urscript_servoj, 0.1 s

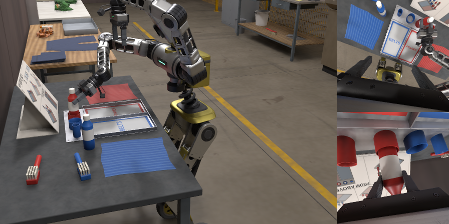R joints 101 46 -119 120 18 -57 -81, 545 -142 964, 86 15 -49, -17 99 1, 49. L joints 157 12 -116 75 -27 104 -125, 339 43 1287, 0 0 -100, 0 -100 0, 110. Torso joints 390. Base. Camera 862 1665 1680, -39 -83 -40, -90 43 0
servoj([1.7609, 0.7953, -2.0727, 2.0899, 0.3113, -0.9892, -1.4203]) # right
rq_move(142) # right
servoj([2.7352, 0.2012, -2.0160, 1.3022, -0.4653, 1.8068, -2.1762]) # left
rq_move(0) # left
set_torso([0.390])
set_base([0.000, 0.000, 0.0000])

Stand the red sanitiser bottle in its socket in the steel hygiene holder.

servoj([1.7447, 0.7818, -2.1060, 2.0763, 0.2698, -0.9866, -1.3831]) # right
rq_move(165) # right
servoj([2.7342, 0.1975, -2.0157, 1.2935, -0.4649, 1.8120, -2.1781]) # left
set_torso([0.388])
set_base([0.000, 0.000, -0.0003])
